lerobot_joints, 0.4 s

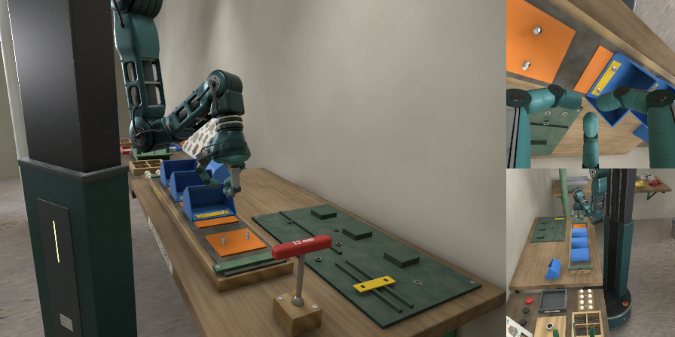R joints 91 1 127 -12 -108 -152, 82 -268 989, 18 24 -95, 53 79 31, 19, tips 0 -21 135, 15 8 135, -14 8 135. Torso joints 805. Base. Camera -544 -682 1242, 85 45 -26, 48 -88 4
{"j1.pos": 90.5, "j2.pos": 0.7, "j3.pos": 126.8, "j4.pos": -12.0, "j5.pos": -107.8, "j6.pos": -151.8, "grip.pos": 13, "thumb_x.pos": 0.0, "thumb_y.pos": -20.6, "thumb_z.pos": 135.0, "index_x.pos": 14.6, "index_y.pos": 8.4, "index_z.pos": 134.7, "middle_x.pos": -14.3, "middle_y.pos": 8.2, "middle_z.pos": 134.7, "t1.pos": 805.2, "forward.pos": 0.0, "left.pos": 0.0, "turn_left.pos": 0.0}

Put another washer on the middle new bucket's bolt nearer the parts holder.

{"j1.pos": 87.5, "j2.pos": 0.1, "j3.pos": 127.1, "j4.pos": -12.0, "j5.pos": -106.3, "j6.pos": -152.1, "grip.pos": 14, "thumb_x.pos": 0.0, "thumb_y.pos": -19.5, "thumb_z.pos": 136.5, "index_x.pos": 16.5, "index_y.pos": 9.3, "index_z.pos": 136.0, "middle_x.pos": -16.6, "middle_y.pos": 9.6, "middle_z.pos": 136.4, "t1.pos": 805.2, "forward.pos": 0.0, "left.pos": 0.0, "turn_left.pos": 0.0}
